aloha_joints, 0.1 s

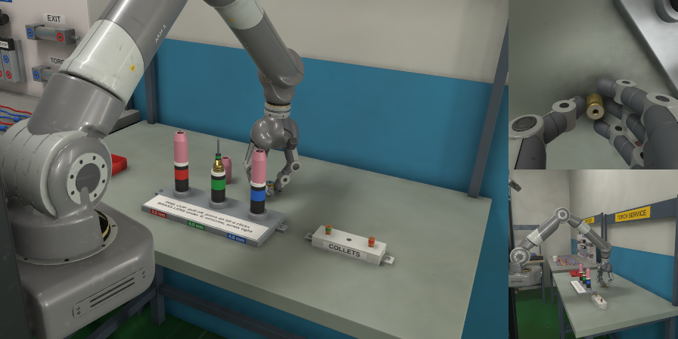R joints -11 41 -4 92 -10 57 -161, 642 81 29, -4 2 -100, -86 51 4, 24, tips 0 -21 176, 30 12 176, 0 27 180, -30 12 176. Torso joints 716. Camera -243 -601 570, 70 58 -41, 65 -76 3
[-0.184, 0.719, -0.076, 1.612, -0.168, 0.990, -2.805, 0.16, 0.000, -0.021, 0.176, 0.030, 0.012, 0.176, 0.000, 0.027, 0.180, -0.030, 0.012, 0.176, 0.716]

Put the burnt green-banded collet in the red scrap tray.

[-0.186, 0.689, -0.075, 1.618, -0.181, 1.018, -2.807, 0.21, 0.000, -0.028, 0.176, 0.030, 0.024, 0.177, 0.000, 0.027, 0.179, -0.030, 0.023, 0.177, 0.716]
